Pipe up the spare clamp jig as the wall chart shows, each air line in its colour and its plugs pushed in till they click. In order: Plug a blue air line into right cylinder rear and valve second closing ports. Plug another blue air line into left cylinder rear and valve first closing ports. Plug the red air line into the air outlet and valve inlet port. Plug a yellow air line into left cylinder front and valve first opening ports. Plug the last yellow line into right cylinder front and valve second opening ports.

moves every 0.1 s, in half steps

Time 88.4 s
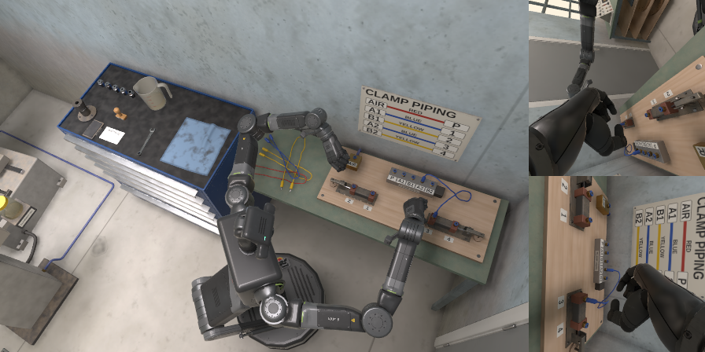C561 R587850386564576515475502597008t518531606i518563607m506543574r490540566l479539560e531831290 L523841441568572490513502599011t517471606i518435607m506456574r490460566l478460559e425830486

R483492496503534508500 L415492510505520512500
R483494496507536505500 L430494507503518510500
R485492495508538503500 L452496505501514508500
R485494495508538503500 L472496501501508506500
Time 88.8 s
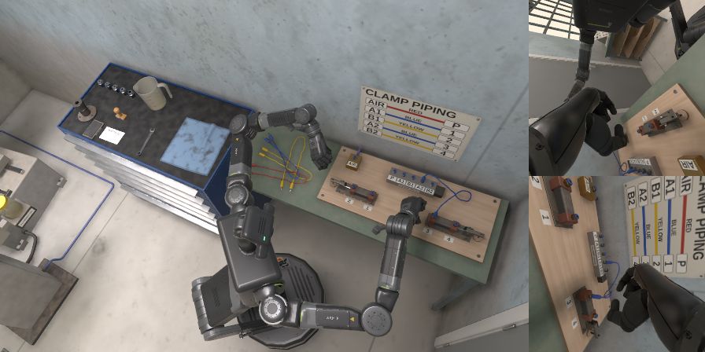C561 R583848384561579498505498600008t518531606i518563607m506543574r490540566l479539560e531829290 L505840443560578483527500596011t517471606i518435607m506456574r490460566l478460559e417830486

R483494494510538501500 L486496499
R483492494510536501500
R483492494510536501500
R483492496512536501500
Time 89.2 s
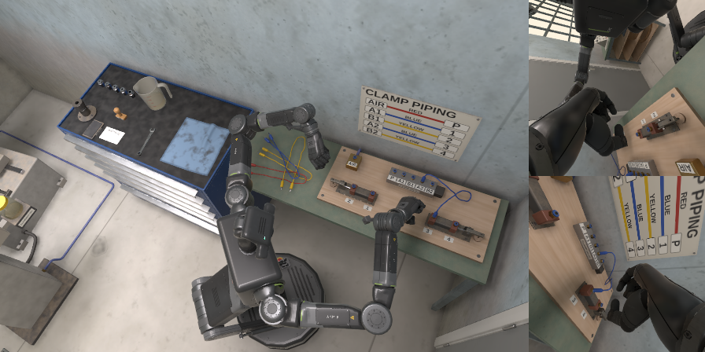C561 R580848383558580489529492596008t518531606i518563607m506543574r490540566l479539560e531828291 L503840443559579482529501596011t517471606i518435607m506456574r490460566l478460559e416830486

R483492494516534498500
R483494492520530496500 L500498496
R483494492523526494500
R483494492527524491500e499508490
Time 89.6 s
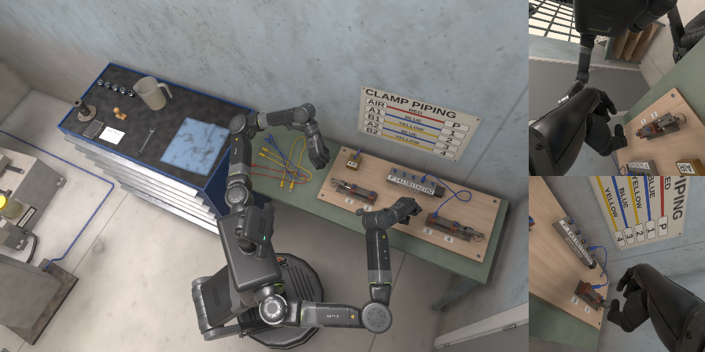C561 R577847382557581486550480584008t518531606i518563607m506543574r490540566l479539560e531829291 L503840443559579482529501596011t517471606i518435607m506456574r490460566l478460559e417830486

R483494490529524489500e499512490
R483494490529524489500
R483496492529524491500
R483496492529524491500
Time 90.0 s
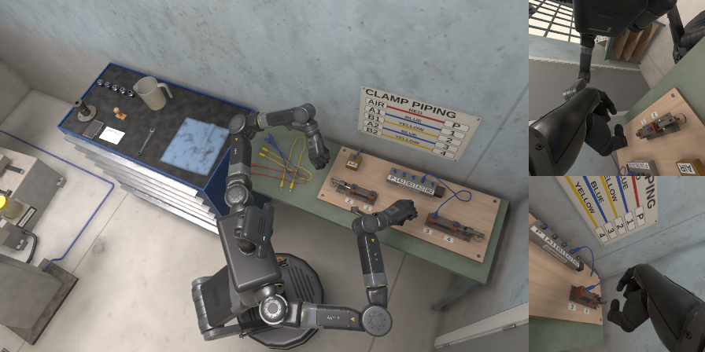C561 R573846381561579494563457565008t518531606i518563607m506543574r490540566l479539560e531833290 L503840443559579482529501596011t517471606i518435607m506456574r490460566l478460559e416830486

R483494492529524489500
R483494492527522489500
R485494491523520492500
R487496493520516494500
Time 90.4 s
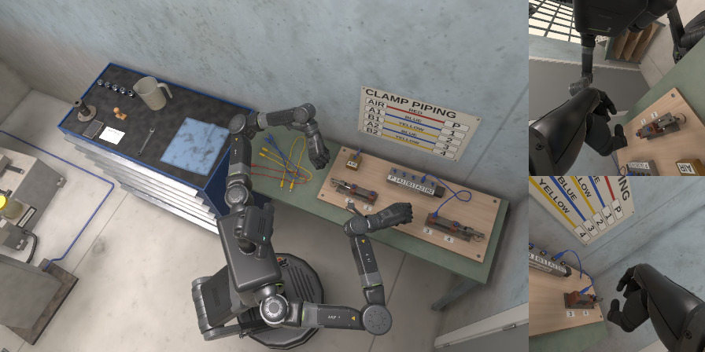C561 R570845380566575499568441544008t518531606i518563607m506543574r490540566l479539560e531838291 L503840443559579482529501596011t517471606i518435607m506456574r490460566l478460559e416830486

R489496495516512494500
R494498497510508497500
hold
hold
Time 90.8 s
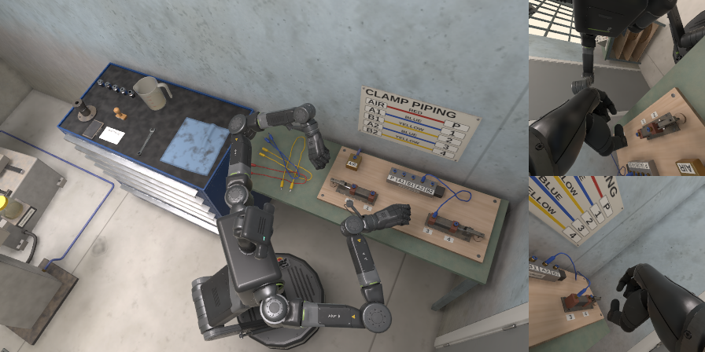C561 R569845379567574501569437535008t518531606i518563607m506543574r490540566l479539560e531840293 L503840443559579482529501596011t517471606i518435607m506456574r490460566l478460559e416830486

hold
hold
R500498496
L500498496
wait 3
B500500501
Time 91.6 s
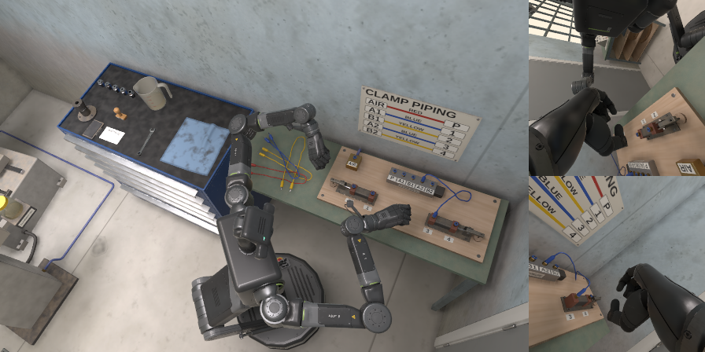C561 R569845379567574501569437535008t518531606i518563607m506543574r490540566l479539560e531840293 L503840443559579482529501596011t517471606i518435607m506456574r490460566l478460559e417830486

B500500505
B500501513
B500502522
L498498500 B500502530
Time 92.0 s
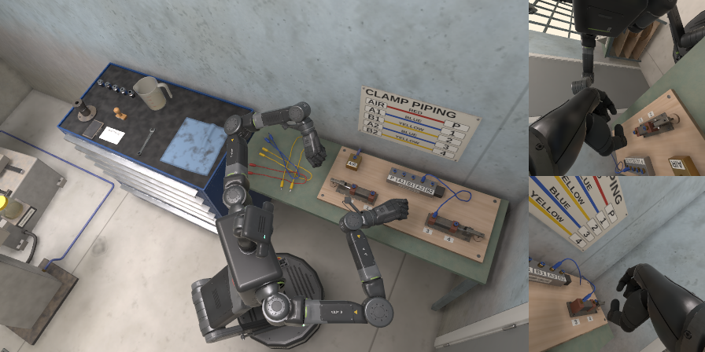C561 R568845387567574504567437538008t518531606i518563607m506543574r490540566l479539560e533840297 L499840447559579485524501597011t517471606i518435607m506456574r490460566l478460559e411830486

B499503537
B499504544
B500504551
B500504557
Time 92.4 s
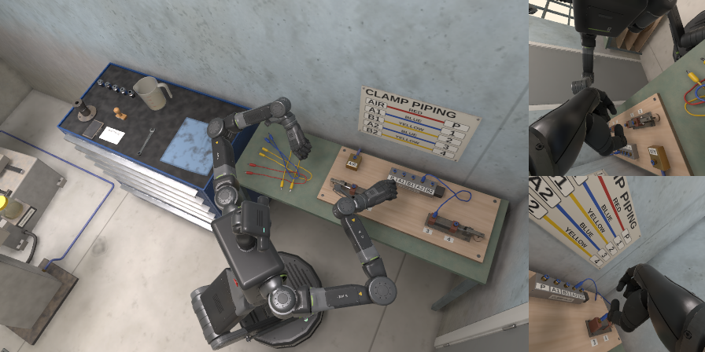C561 R560844408566574514561437548008t518531606i518563607m506543574r490540566l479539560e538839313 L483840458561579493510501600011t517471606i518435607m506456574r490460566l478460559e392830485

B499505563
B499505569
B499506572
B499506576
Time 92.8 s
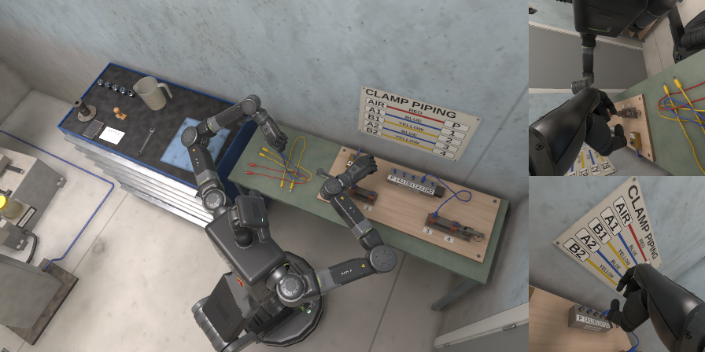C561 R546845434562574525551437558008t518531606i518563607m506543574r490540566l479539560e542839340 L461840469561579505491501600011t517471606i518435607m506456574r490460566l478460559e364830478

B499506579
B499506580
B499506582
B499506582
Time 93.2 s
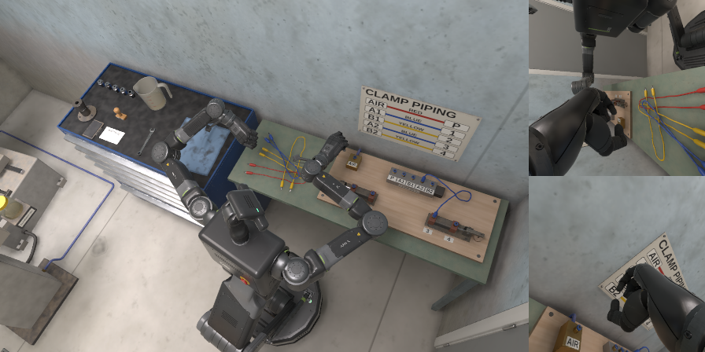C561 R516845467553574541534437570008t518531606i518563607m506543574r490540566l479539560e539839371 L425840478557579521464501593011t517471606i518435607m506456574r490460566l478460559e333830462

B499506580
R502498496 B499506580
B499506578
B499506573
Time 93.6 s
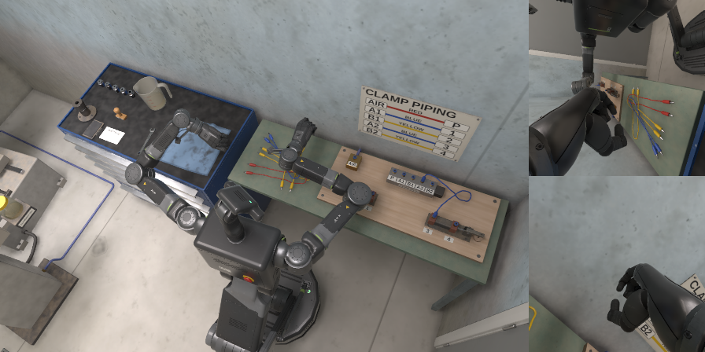C561 R483845488541574553516437576008t518531606i518563607m506543574r490540566l479539560e529840401 L392840477551579535443501582011t517471606i518435607m506456574r490460566l478460559e307830439

B500506570
B500505565
B499504560
B499504553
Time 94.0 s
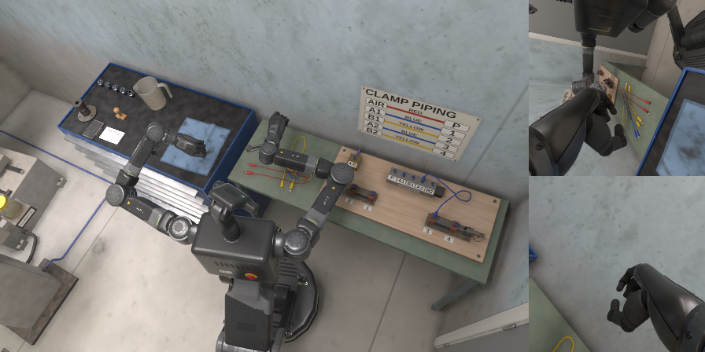C561 R454845499531574560501437578008t518531606i518563607m506543574r490540566l479539560e515840423 L367840470543579544428501570011t517471606i518435607m506456574r490460566l478460559e290830416

B500504548
B500503540
B500502533
B500502525
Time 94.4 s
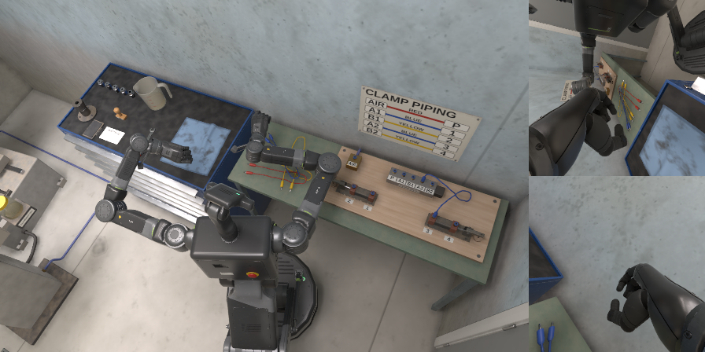C561 R437845503524574563493437577008t518531606i518563607m506543574r490540566l479539560e504840436 L354840465538579548421501562011t517471606i518435607m506456574r490460566l478460559e282830400

B500502516
B499501508
hold
hold
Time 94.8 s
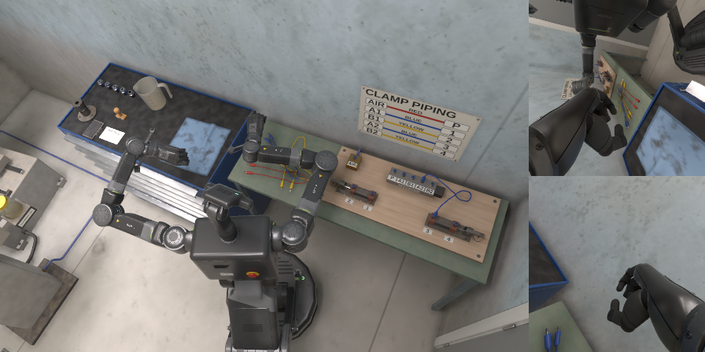C561 R432845503522574564490437577008t518531606i518563607m506543574r490540566l479539560e501840438 L350840462537579549419501559011t517471606i518435607m506456574r490460566l478460559e280830395

hold
hold
hold
hold
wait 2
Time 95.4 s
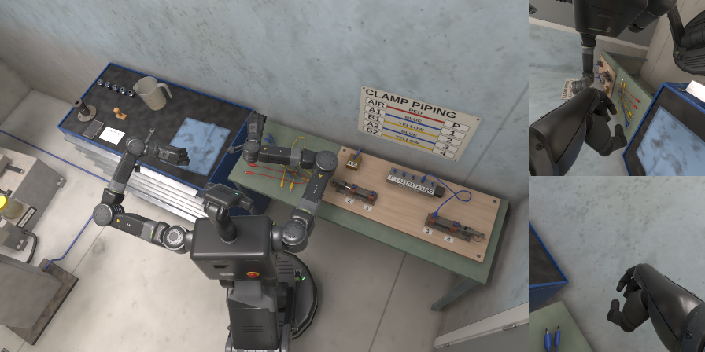C561 R432845503522574564490437577008t518531606i518563607m506543574r490540566l479539560e501840438 L350840463537579549419501559011t517471606i518435607m506456574r490460566l478460559e280830395

Re504466500
R502498498e508436497
Re509424493
Re505426491
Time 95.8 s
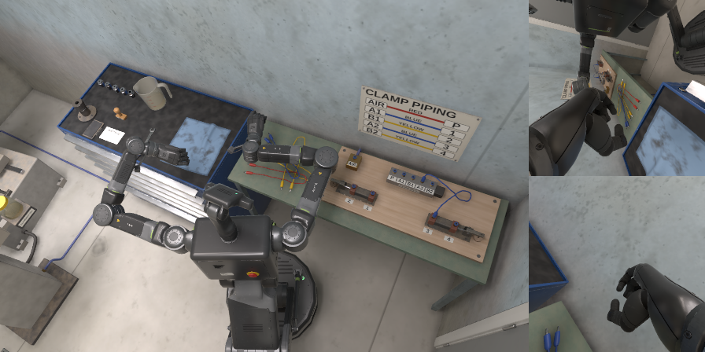C561 R432845504522574564490437577008t518531606i518563607m506543574r490540566l479539560e502829438 L350840463537579549419501559011t517471606i518435607m506456574r490460566l478460559e280830395

Re495428492
Re491430491
Re489426487 Le500498500
Re484422483
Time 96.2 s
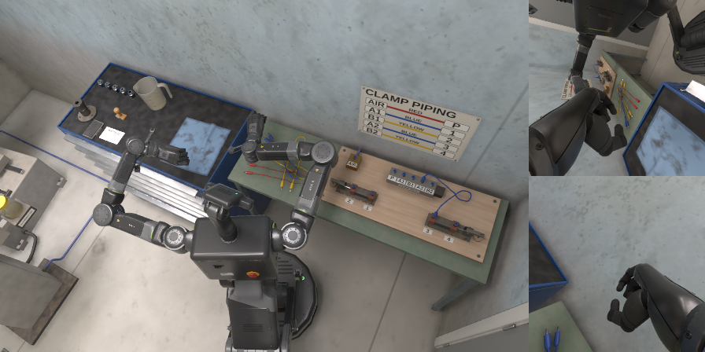C561 R432845504522574564490437577008t518531606i518563607m506543574r490540566l479539560e501813435 L350840463537579549419501559011t517471606i518435607m506456574r490460566l478460559e280830395

hold
Re495478494
hold
hold
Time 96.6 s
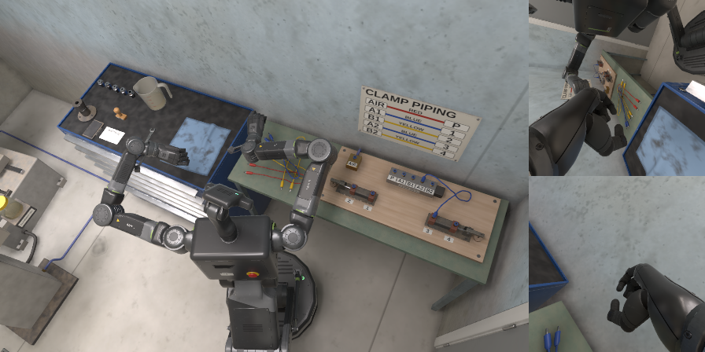C561 R432845503522574564490437577008t518531606i518563607m506543574r490540566l479539560e500807434 L350840463537579549419501559011t517471606i518435607m506456574r490460566l478460559e280830395

hold
R502502498498502502500
R504508500497506506500
R506516501495510513500
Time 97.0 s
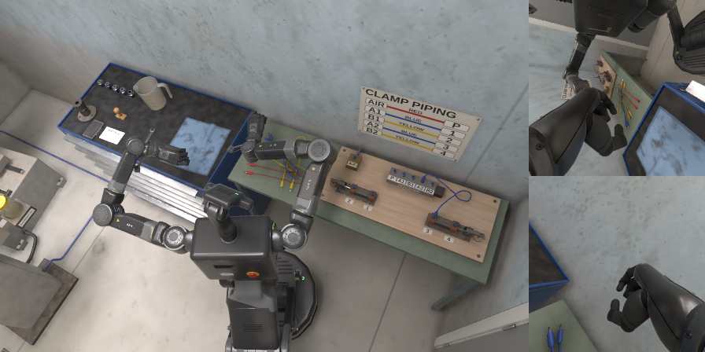C561 R433846504521576562494438578008t518531606i518563607m506543574r490540566l479539560e499807434 L350840463537579549419501559011t517471606i518435607m506456574r490460566l478460559e280830395

R506522501494514519500
R506530503490518523500
R508536503489522527500
R508536503487524529500
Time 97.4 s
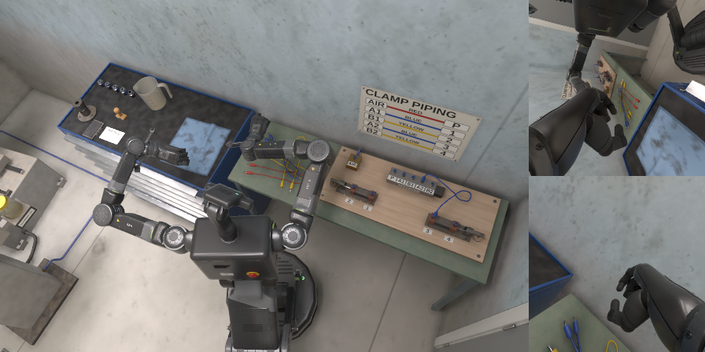C561 R433854504515584553516445582008t518531606i518563607m506543574r490540566l479539560e498813436 L350840463537579549419501559011t517471606i518435607m506456574r490460566l478460559e280830395

R508538503487524527500e491526511
R508538503487522527500e493524509
R510538503489522527500
R510538503489524529500
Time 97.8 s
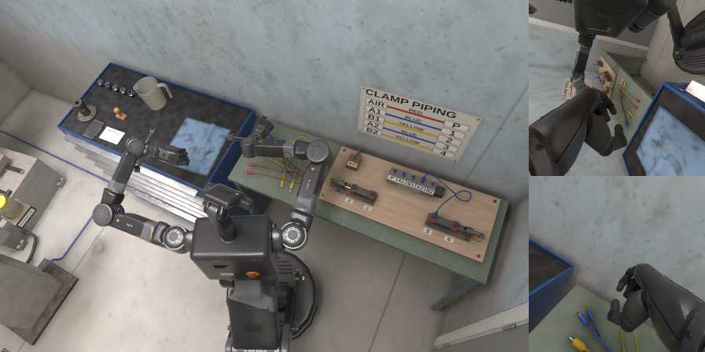C561 R435863505505590543540459582008t518531606i518563607m506543574r490540566l479539560e497819438 L350840463537579549419501559011t517471606i518435607m506456574r490460566l478460559e280830395

R510538503489522529500
R510538503487522527500
R510538503487522527500
R508538503489524527500
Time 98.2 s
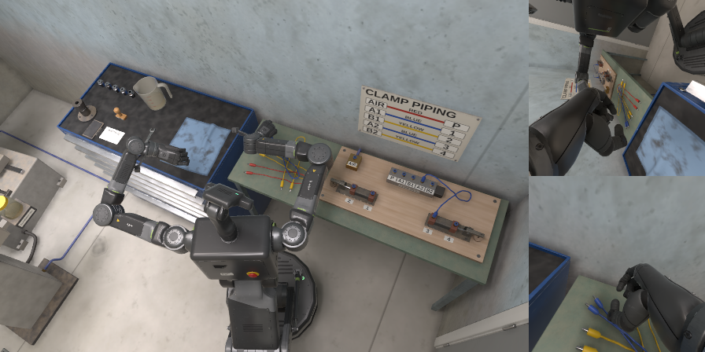C561 R436871506492594534561478576008t518531606i518563607m506543574r490540566l479539560e497827439 L350840463537579549419501559011t517471606i518435607m506456574r490460566l478460559e280830395

R510538503489524527500e502526502
R508540501489520527500e504524500
R508542501490518523500
R506540501494514517500
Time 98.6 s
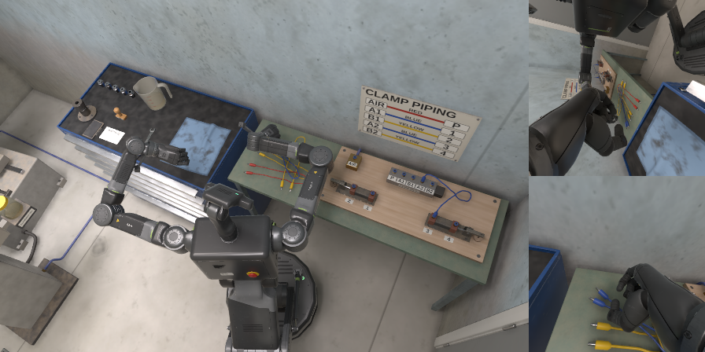C561 R437881507480594528574495567008t518531606i518563607m506543574r490540566l479539560e498832439 L350840463537579549419501559011t517471606i518435607m506456574r490460566l478460559e280830395

R506538499495510513500
R504526500
R502516498
R502506498500500500500
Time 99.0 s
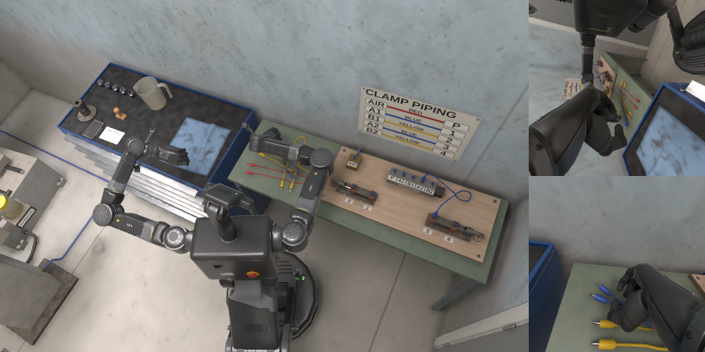C561 R437886507477593528576500565008t518531606i518563607m506543574r490540566l479539560e498837439 L350840463537579549419501559011t517471606i518435607m506456574r490460566l478460559e280830395

R502500498
hold
hold
R500508500
R500520500
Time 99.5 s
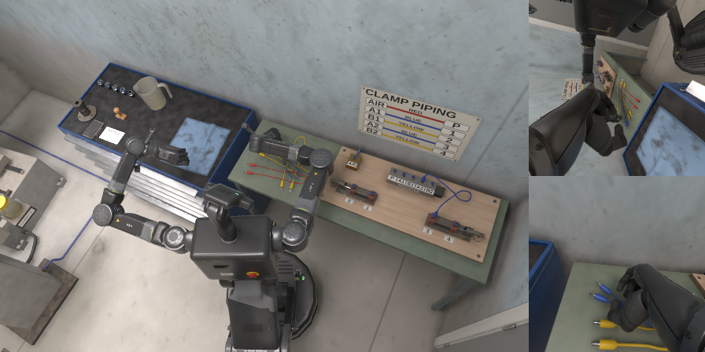C561 R437887507477593528576500565008t518531606i518563607m506543574r490540566l479539560e498838439 L350840463537579549419501559011t517471606i518435607m506456574r490460566l478460559e280830395

R498534502
R498540504e490516503
R498538502500502502500
R500530500
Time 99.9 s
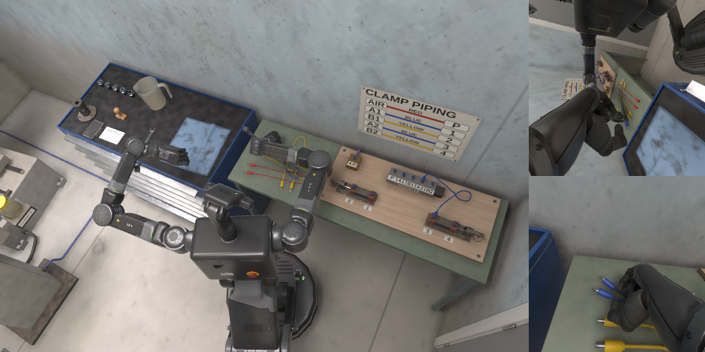C561 R436895508477593528577500564008t518531606i518563607m506543574r490540566l479539560e497841440 L350840463537579549419501559011t517471606i518435607m506456574r490460566l478460559e280830395

R502524500500500500500
R504518498
R502510498
R502512498
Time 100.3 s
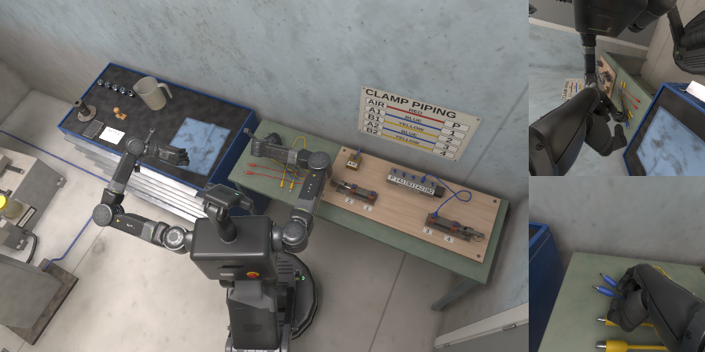C561 R436898508476593528577500564007t518531606i518563607m506543574r490540566l479539560e496843440 L350840462537579549419500559011t517471606i518435607m506456574r490460566l478460559e280830395

hold
R502512498
Rt498500500
Rt498500501
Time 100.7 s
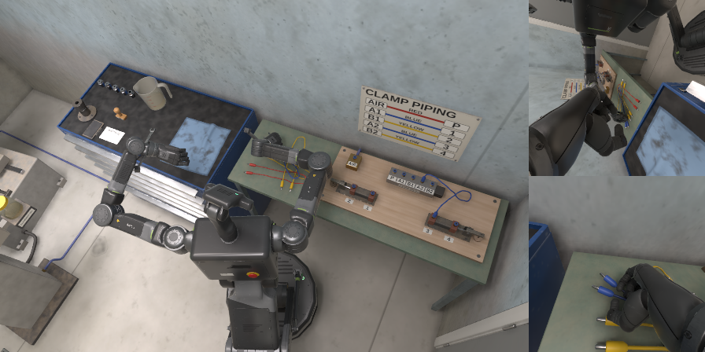C561 R436899508476593527577501564007t519531606i518563607m506543574r490540566l479539560e496844440 L350840462537579549419501559011t517471606i518435607m506456574r490460566l478460559e280830395

R500510498500500498500t498499501
hold
R500510496t497498501
hold
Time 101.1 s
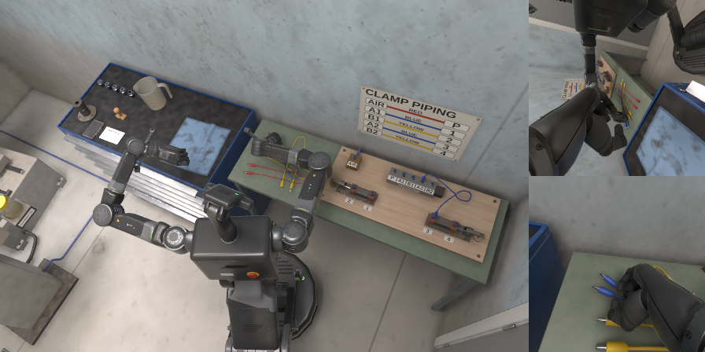C561 R436899508476593527577501564006t518532606i518563607m506543574r490540566l479539560e496844440 L350840463537579549419501559011t517471606i518435607m506456574r490460566l478460559e280830395

hold
hold
Rt499504501i500495501
hold
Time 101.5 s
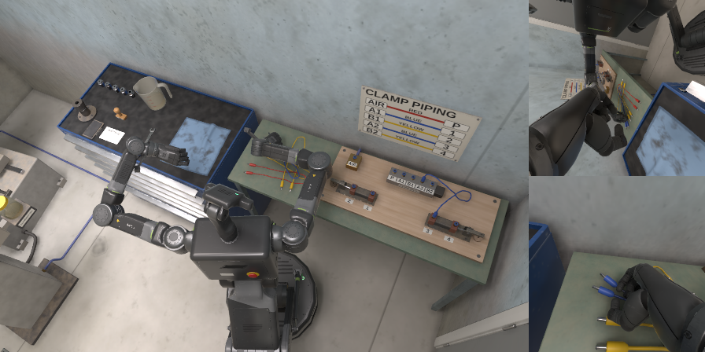C561 R436899508476593527577501564006t518532606i518562608m506543574r490540566l479539560e496844440 L350840463537579549419501559011t517471606i518435607m506456574r490460566l478460559e280830395

Rt499503500i500495500
R502510496t499501500i501494499
Rt499500500i501494499
hold
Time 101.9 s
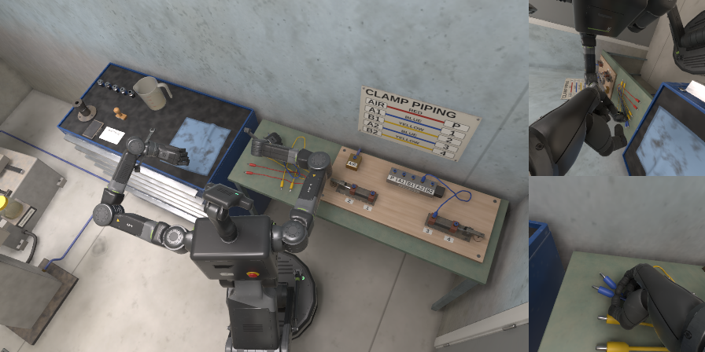C561 R436899508476593527577501564000t519538605i519554608m506543574r490540566l479539560e496844440 L350840463537579549419501559011t517471606i518435607m506456574r490460566l478460559e280830395

Rt498501501i500495500
Rt498502501i500496500
Rt498498501i501496499
Rt499499500
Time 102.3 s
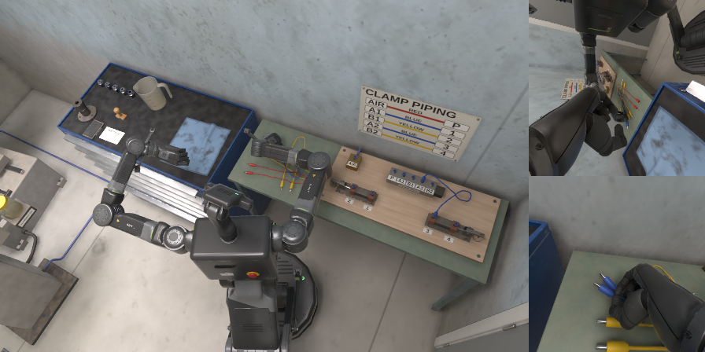C561 R436900508477593527577500564000t519538606i519552609m506543574r490540566l479539560e496844440 L350840463537579549419501559011t517471606i518435607m506456574r490460566l478460559e280830395

Rt499504498i501495497m500500499r500500499l500500499
Rm500500498r500501498l500500498
Ri501495497m500500497
Rt500506497r500501498l500500498
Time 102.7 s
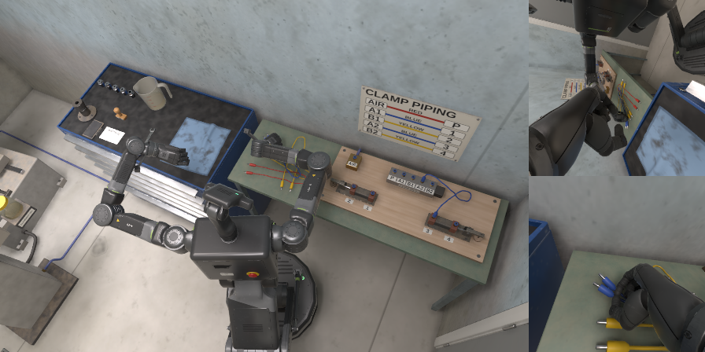C561 R436900508477593527577500564000t518538606i520552608m506543572r490541564l478539558e496844440 L350840463537579549419501559011t517471606i518435607m506456574r490460566l478460559e280830395

Rt500507497i501494496m500500498r500500498
Rt500507496i501493495m500500498l501500498
R502498498t500508496i501492495r500500498
R502492498 L502498500
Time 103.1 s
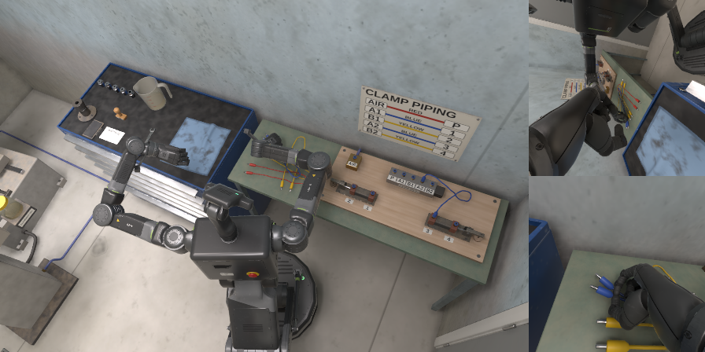C561 R436900508477593527576500564000t519538606i522551608m506543570r490541562l479539556e496844440 L350840463537579549419501559011t517471606i518435607m506456574r490460566l478460559e280830395

R502478498t499509495m500500499l500501499
R502464496t500510495i500491494m500501498r500501498l500501499
R503446492t500511494i501490493m500500497r500500497l500501498e506470501
R505432487500498498500m500500497r500500497l500501498e510460499
